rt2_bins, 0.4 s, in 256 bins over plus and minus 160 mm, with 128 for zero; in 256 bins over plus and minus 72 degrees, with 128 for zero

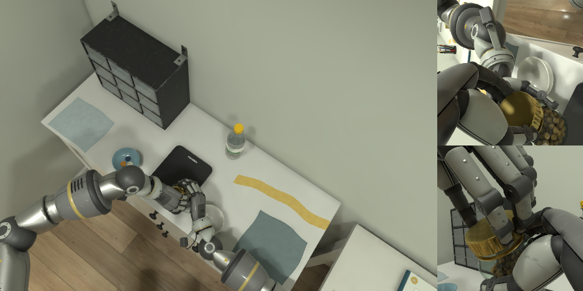R 589 -193 938, 70 61 -37, 69 -42 59, 52, tips 18 5 104, 18 69 105, 4 70 106, -10 70 102, -24 63 91. L 563 -181 979, 41 -32 -85, 82 54 19, 44, tips 20 -11 104, 19 -68 105, 3 -68 105, -11 -59 101, -23 -63 92. Camera 284 -221 1991, 39 -11 -92, -16 -99 5

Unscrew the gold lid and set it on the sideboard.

0 128 127 129 137 122 111 137 128 128 128 128 128 128 128 128 128 128 128 128 128 128 128 127 127 128 107 158 186 162 125 129 129 128 128 127 128 128 128 127 125 128 128 128 128
